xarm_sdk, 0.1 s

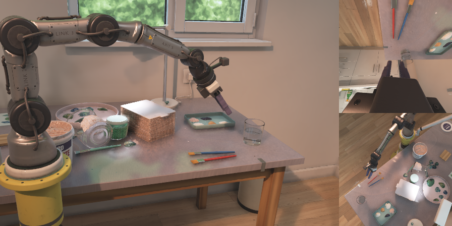R 519 -332 197, 52 -36 -77, 69 72 12, 22. Camera -459 -617 541, 83 43 -34, 47 -88 4
arm.set_servo_cartesian([519.5, -332.1, 197.0, 170.9, 38.5, 130.5])
arm.set_gripper_position(236)

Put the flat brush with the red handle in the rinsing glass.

arm.set_servo_cartesian([525.6, -334.1, 153.9, 174.5, 32.5, 133.1])
